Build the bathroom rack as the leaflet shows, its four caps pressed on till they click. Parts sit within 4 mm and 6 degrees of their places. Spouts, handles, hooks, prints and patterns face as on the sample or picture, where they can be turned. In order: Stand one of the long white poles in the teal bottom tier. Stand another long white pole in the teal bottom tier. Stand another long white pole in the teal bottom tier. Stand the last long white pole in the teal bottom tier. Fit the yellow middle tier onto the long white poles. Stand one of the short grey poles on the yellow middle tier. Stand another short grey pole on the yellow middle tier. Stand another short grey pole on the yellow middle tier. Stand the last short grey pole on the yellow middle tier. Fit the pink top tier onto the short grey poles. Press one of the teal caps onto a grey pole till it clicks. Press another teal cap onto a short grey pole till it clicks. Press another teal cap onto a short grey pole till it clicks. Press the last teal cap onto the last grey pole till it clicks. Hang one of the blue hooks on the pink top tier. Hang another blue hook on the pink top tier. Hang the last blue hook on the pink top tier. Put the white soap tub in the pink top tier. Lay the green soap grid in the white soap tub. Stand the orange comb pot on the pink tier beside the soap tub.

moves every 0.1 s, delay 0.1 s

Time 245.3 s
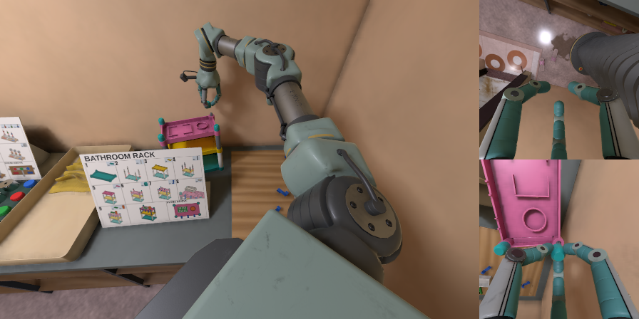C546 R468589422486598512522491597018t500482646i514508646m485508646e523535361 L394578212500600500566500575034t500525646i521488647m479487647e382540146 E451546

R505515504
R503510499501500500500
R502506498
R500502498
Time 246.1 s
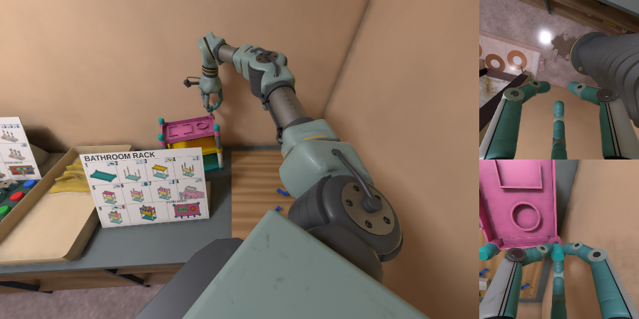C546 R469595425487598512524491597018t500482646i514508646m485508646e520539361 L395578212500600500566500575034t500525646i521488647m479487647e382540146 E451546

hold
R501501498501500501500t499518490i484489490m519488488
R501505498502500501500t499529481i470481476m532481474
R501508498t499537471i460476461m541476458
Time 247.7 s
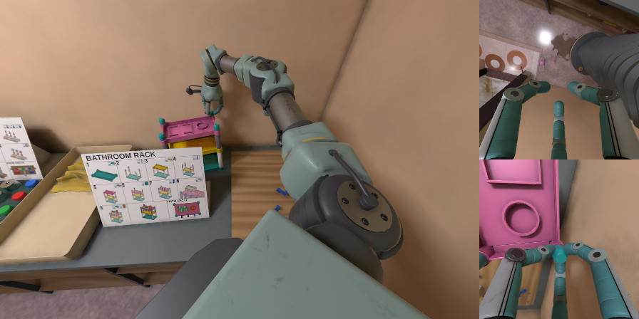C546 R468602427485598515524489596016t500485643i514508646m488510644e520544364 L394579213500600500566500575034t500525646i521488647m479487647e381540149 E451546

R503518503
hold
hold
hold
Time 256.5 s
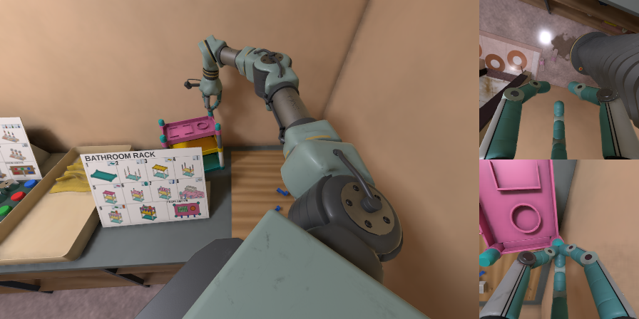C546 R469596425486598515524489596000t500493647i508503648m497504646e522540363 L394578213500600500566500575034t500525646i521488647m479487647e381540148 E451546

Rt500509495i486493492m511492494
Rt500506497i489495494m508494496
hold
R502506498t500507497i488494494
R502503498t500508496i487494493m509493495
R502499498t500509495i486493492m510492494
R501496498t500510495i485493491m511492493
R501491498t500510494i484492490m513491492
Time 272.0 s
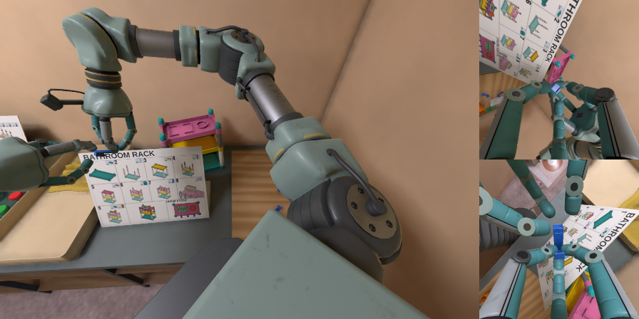C546 R420573333478594474471519594007t500488646i510506647m491505646e502527354 L410567320518552583414468539029t500522647i520489647m480489647e375569214 E451546

L502502502497495488500
L502501502498495490500
L501501501498496492500
R501499498 L502502503
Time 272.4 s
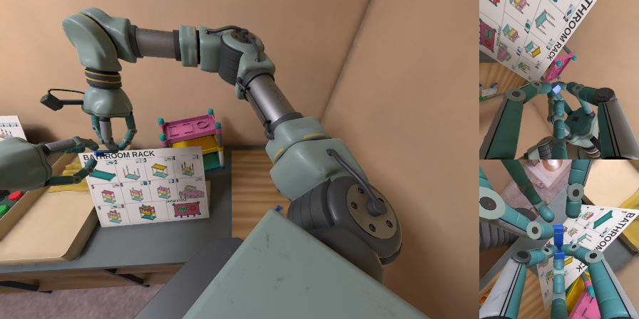C546 R420573333478594474471519594007t500488646i510506647m491505646e502527354 L411569321520553583408481535029t500522647i520489647m480489647e376571215 E451546

L502504505
L503505508500500499500
L503504508
L503502505
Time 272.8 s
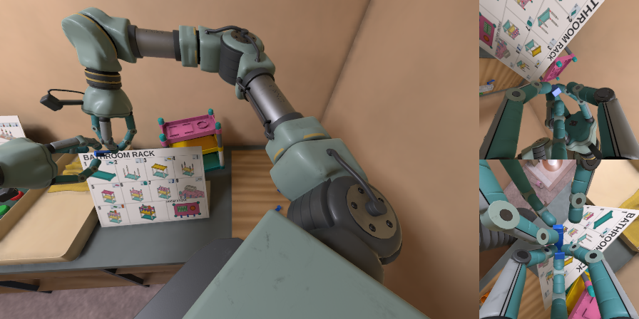C546 R420573333478594474471519594007t500488646i510506647m491505646e502528354 L411570323521553582407486533029t500522647i520489647m480489647e376573217 E451546

hold
hold
hold
Lt500495500i496502500m504502500
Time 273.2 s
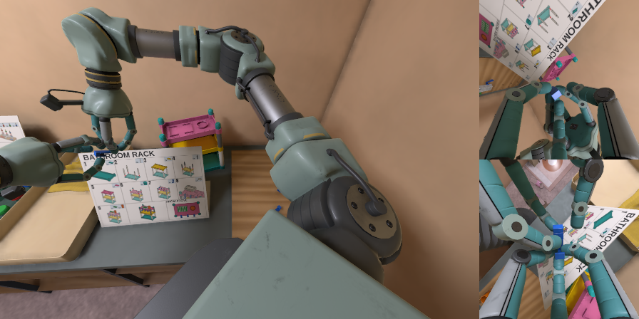C546 R420573333478594474471519594007t500488646i510506647m491505646e502528354 L412571324521553582407486533029t500522647i520489647m480489647e377573218 E451546

Lt500494500i496503500m504503500
Lt500494500i496503500m504503500
Lt500494500i496503500m504503500
Lt500494500i495502500m505502500
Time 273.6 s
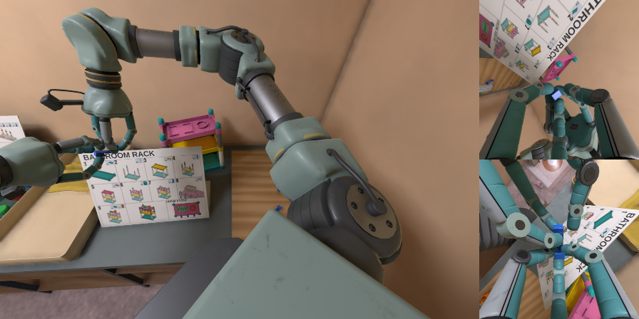C546 R420573333478594474471519594007t500488646i510506647m491505646e502528354 L412571324521553582407486533019t500516647i516491647m484491647e377573219 E451546

Lt500494500i495503500m505502500
Lt500494500i500500499m505503500
Lt500494499m505503499
Ri494496497m505498497 Lt500497499i496502499m502501499
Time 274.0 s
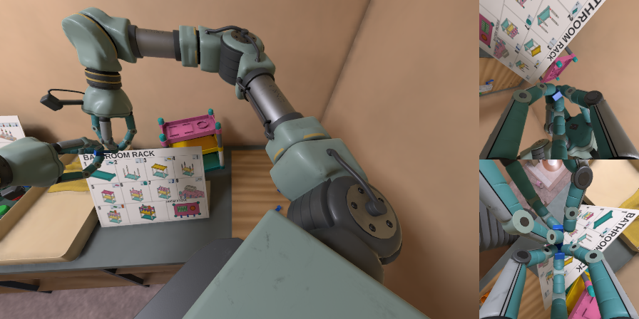C546 R420573333478594474471519594007t500488646i510506647m491505646e502528354 L412571324521553582407486533010t500510648i514492647m489493647e377573218 E451546

Lt500496497i490505496m506503496
Lt500498498i491505497m504502497
Lt500497498m506502497
Lt500496498i492503497
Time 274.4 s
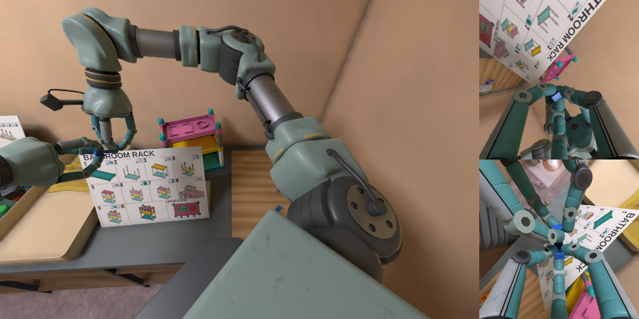C546 R420573333478594474471519594007t500488646i511506647m491505646e502528354 L412571324521553582407486533008t500509647i513494647m489494646e377573218 E451546

Rt500504499i493496496
hold
Ri492496496m505497498
Rt500503499i494497497m504498498
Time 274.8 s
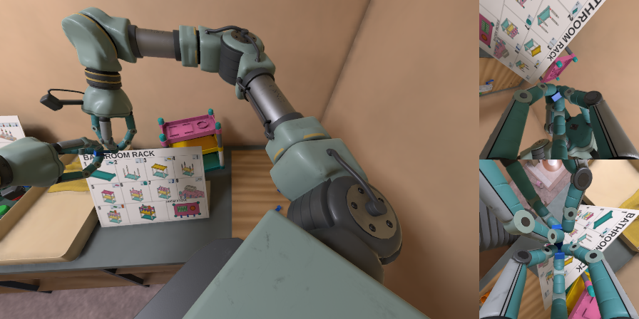C546 R420573333478594474471519594007t500489646i511506647m491505646e502528354 L412571324521553582407486533007t500509646i513493647m489494646e377573218 E451546

Rt500501499i498499499m501499499
Rt500499500i501500500m499500500
Rt500497500i502501500m498501500
Rt500496500i503502500m497502500
Rt500495500i504503500m496502500
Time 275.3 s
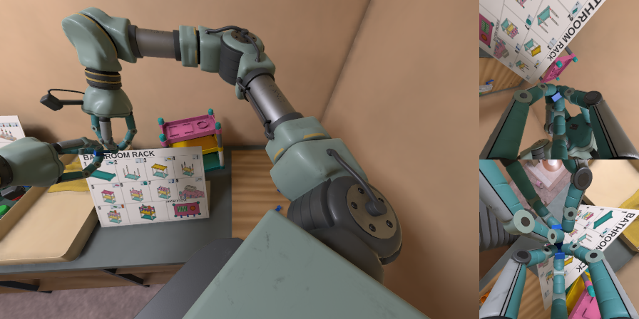C546 R420573333478594474471519594009t500488646i512506647m490506646e502528354 L412571324521553582407486533007t500508646i513493647m489494646e377573218 E451546

Rt500492500i509506499m492505500 Lt500497499i492503496m507501497
Rt500493501i509506500m492505501
Ri506504500
Rt500497500i501501500
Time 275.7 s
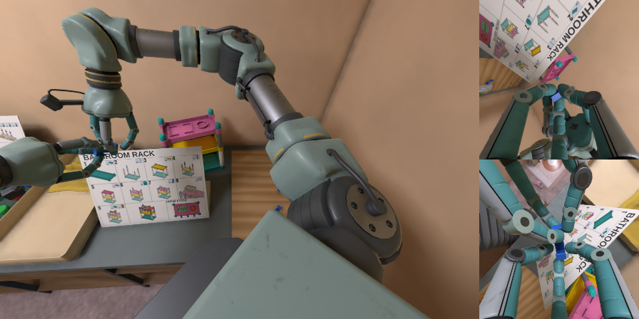C546 R420573333478594474471519594025t500480646i519511646m483509646e502528354 L412571324521553582407486533007t500508646i512493647m489494646e377573219 E451546

R501498499
R502492500t500499500i499499500
R504484503
R507473506
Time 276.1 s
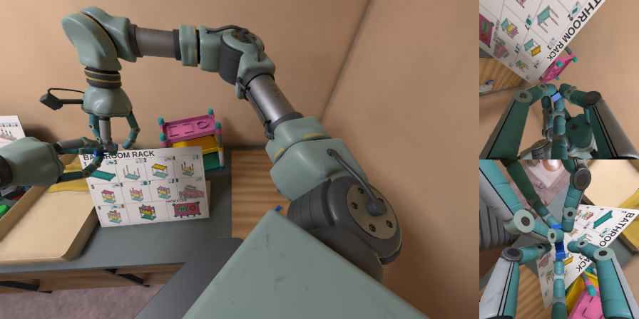C546 R420572333478594474471519594030t500477646i520512646m480511647e502527354 L412571324521553582407486533007t500508647i512493647m489494646e377573218 E451546

R509464508
R510460509
R510462508 L501498498
R508470506 L499496494t500498499i491503496
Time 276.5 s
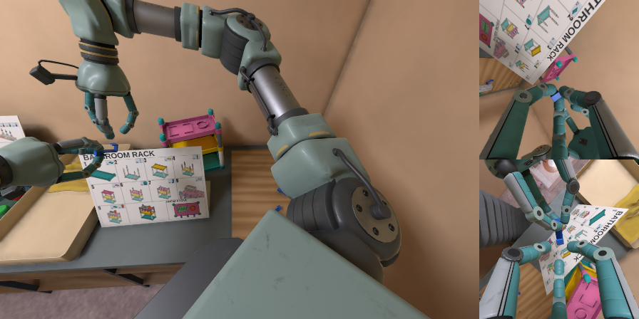C546 R422560336478594474471519594030t500477647i520511646m480511647e504521352 L412571324521553582407486533007t500508647i512493647m489494646e377573218 E451546

R506478504 L498493489
R503487501 L497490486
L498490486
L499493490
